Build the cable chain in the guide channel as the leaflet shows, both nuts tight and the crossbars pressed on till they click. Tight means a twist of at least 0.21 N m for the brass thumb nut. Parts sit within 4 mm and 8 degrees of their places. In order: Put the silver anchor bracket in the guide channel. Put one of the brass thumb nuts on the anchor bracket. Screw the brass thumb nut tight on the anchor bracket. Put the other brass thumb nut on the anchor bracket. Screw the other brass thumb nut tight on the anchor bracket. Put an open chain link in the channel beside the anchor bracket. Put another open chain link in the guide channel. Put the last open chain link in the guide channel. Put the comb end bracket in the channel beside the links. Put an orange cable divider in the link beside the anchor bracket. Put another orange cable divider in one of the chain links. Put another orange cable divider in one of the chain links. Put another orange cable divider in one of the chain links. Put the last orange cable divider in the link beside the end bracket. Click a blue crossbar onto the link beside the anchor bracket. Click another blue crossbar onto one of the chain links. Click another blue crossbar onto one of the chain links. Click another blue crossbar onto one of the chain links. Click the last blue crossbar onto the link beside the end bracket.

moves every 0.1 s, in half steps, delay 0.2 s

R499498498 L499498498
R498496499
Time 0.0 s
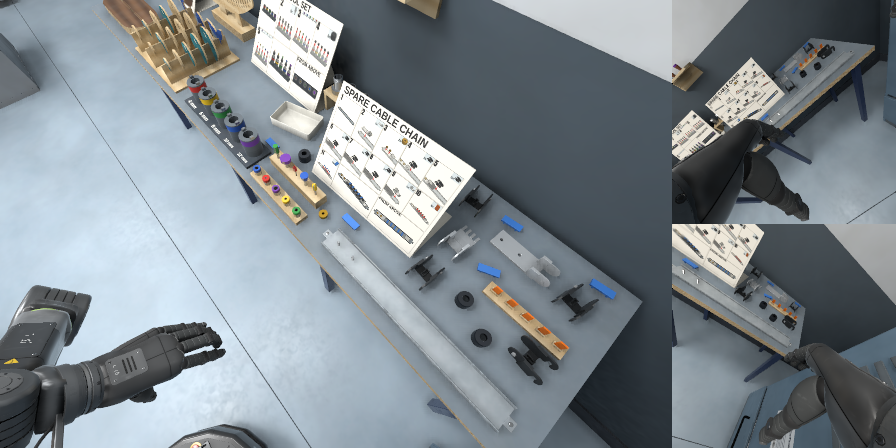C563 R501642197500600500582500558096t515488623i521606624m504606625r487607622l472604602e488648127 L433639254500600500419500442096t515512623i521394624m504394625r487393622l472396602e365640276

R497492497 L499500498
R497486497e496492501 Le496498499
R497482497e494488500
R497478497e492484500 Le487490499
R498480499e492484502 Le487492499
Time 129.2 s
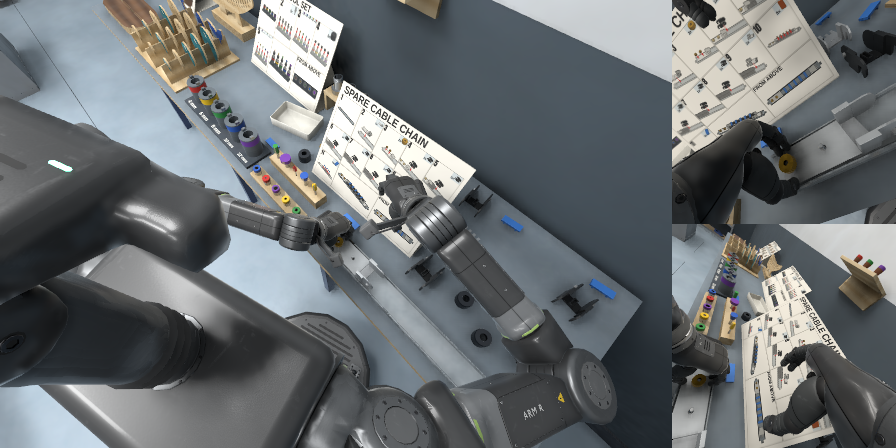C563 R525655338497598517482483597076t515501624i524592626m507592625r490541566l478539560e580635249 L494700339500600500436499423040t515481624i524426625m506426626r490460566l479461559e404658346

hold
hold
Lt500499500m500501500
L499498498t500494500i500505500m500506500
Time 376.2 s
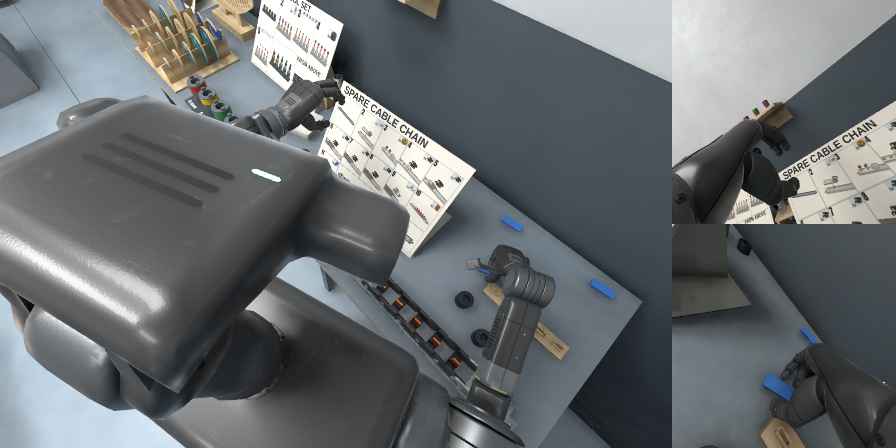C563 R595703318500600500540500592020t515522624i515571625m506543575r490540566l478539560e557677227 L492625384550571550450571450041t515481624i524425625m506426625r490460566l478461559e383639341

hold
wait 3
R501498498
hold
hold
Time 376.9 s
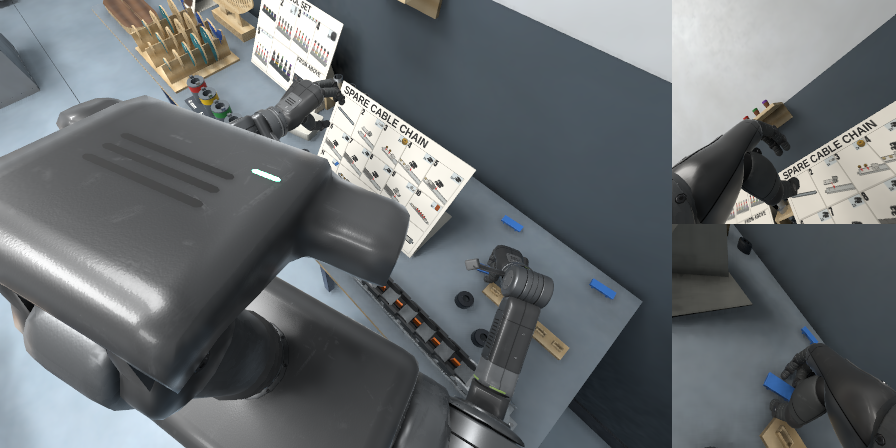C563 R595703318500600500540500591020t515522624i515571625m506543575r490540566l478539560e557677227 L492625384550571550450571450041t515481624i524425625m506426625r490460566l478461559e383639341

hold
Rt500504500i500496500
hold
Ri500496500
Rt500503500i500496500
Ri500496500
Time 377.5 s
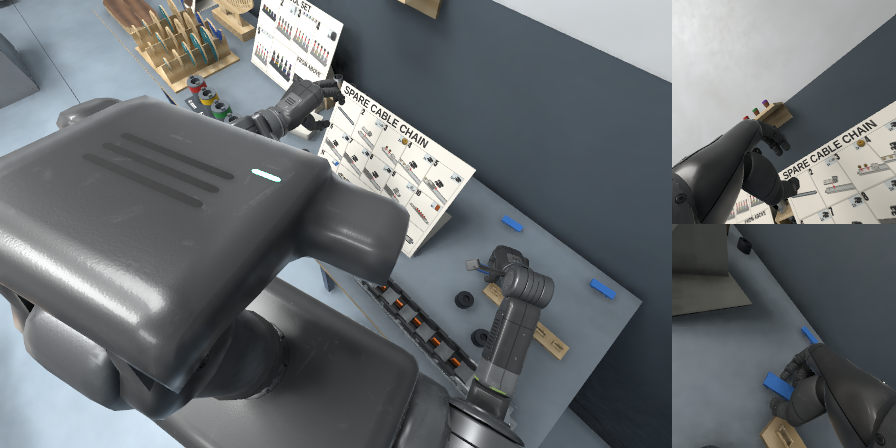C563 R595703318500600500540500591015t515525624i515568625m506543574r490540566l478539560e557677227 L492625384550571550450571450041t515481624i524425625m506426625r490460566l478461559e383639341

Rt500503500i500496500
Rt500503500i500496500
Ri500496500
Ri500497499
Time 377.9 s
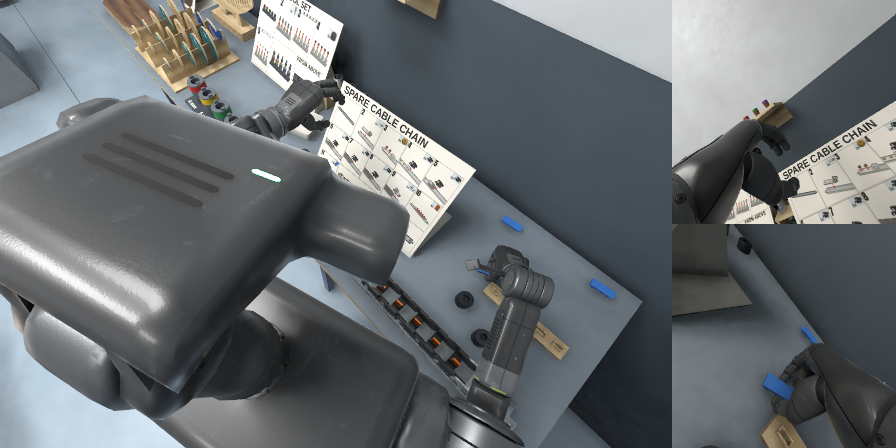C563 R595703318500600500540500591010t515528624i515563626m506543574r490540566l478539560e557677227 L492625384550571550450571450041t515481624i524425625m506426625r490460566l478461559e383639341

Rt501509498i502490497m500500498r500500498l500500498
Rt502517495i503484494m500500497r500500497l501500497
Rt502519494i503483494m500500497r500500497
Rt502520494i503482494m500500497r500500497l501501497
R500492500t502519494m500500497r500500497
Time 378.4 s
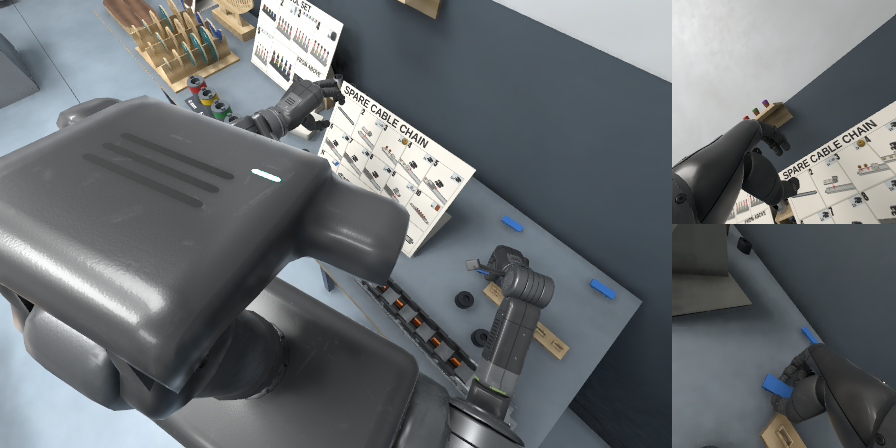C563 R595703318500600500540500591008t515530624i516561625m506543572r490540564l479539558e557677227 L492625384550571550450571450041t515481624i524425625m506426625r490460566l478461559e383639341

R499482498i502482493m500500497r500500497l500500498
R493466496500498500500i501481493m500500497r500500497l500500498
R479452493500492500500
R456444485502484499500i503482493m500500497r500501497l500501498
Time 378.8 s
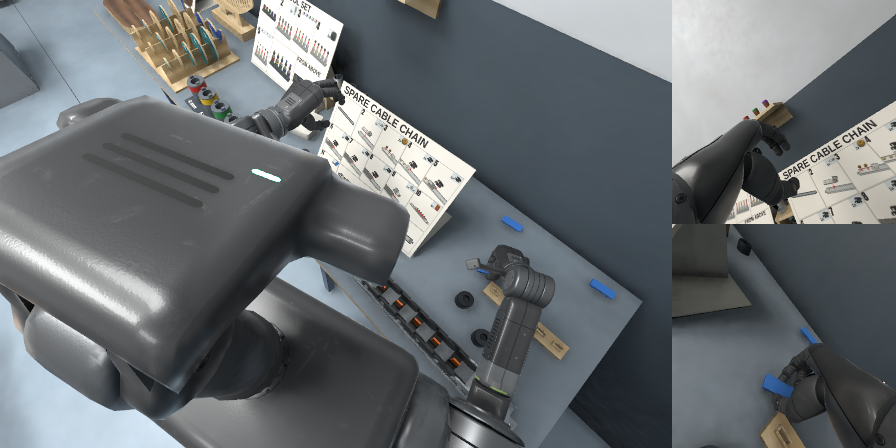C563 R595701317500600500540500592007t515530624i516561625m506544568r490540560l479540555e557676227 L492625384550571550450571450041t515481624i524425625m506426625r490460566l478461559e383639341

R431446475502478499500
R410454467502474499500m500500497l500501498
R403466464502470499500m500501498r499501499
R399478465502464501500e478502458
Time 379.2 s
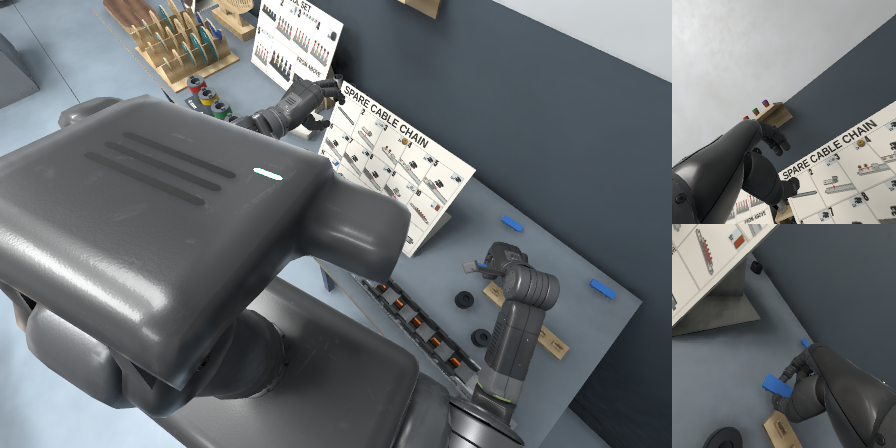C563 R584690314501600502529498596007t515530624i516561625m506544565r491541557l479541552e557676222 L492625384550571550450571450041t515481624i524425625m506426625r490460566l478461559e383639341

R396490468502458501500
R396498475501454502500m500501499r500502499l500501499
R393504482498448501500
R391506488498444501500
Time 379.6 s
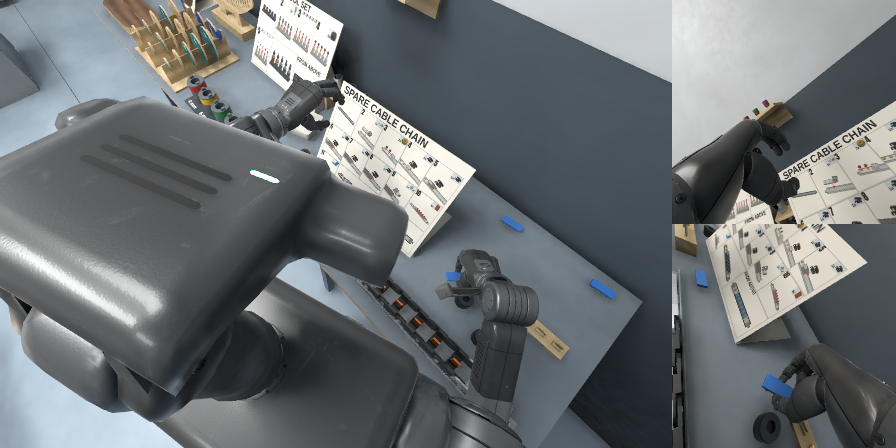C563 R562686307501600504502496600008t515530624i516561625m506545564r490542556l478541551e554676213 L492625384550571550450571450041t515481624i524425625m506426625r490460566l478461559e383639341

R391504495498444501500
R393500502496446501500e501508535
R394496508496448501500e496512555
R407498509496452501500e496510555
